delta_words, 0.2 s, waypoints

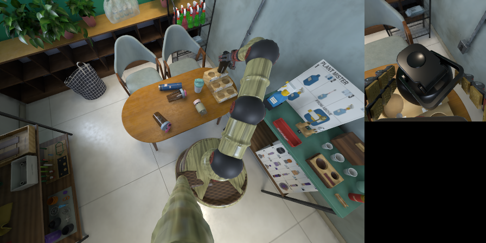R 390 809 905, -6 73 68, 100 0 9, 110. Camera 1059, 0 93 36, 100 0 0

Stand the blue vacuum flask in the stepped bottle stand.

R right 2 up 2 near 21
